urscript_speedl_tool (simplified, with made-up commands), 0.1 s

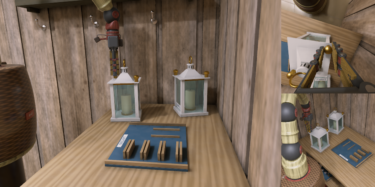R -138 138 1129, -1 100 -1, -12 1 99, 23. Base. Camera 365, -1 22 97, 100 4 0

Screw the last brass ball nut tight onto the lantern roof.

speedl(in_tool([0.000, 0.000, 0.000, -0.01, -0.02, 1.90]), a=5)
rq_move(230)
set_base([0.000, 0.000, 0.00])
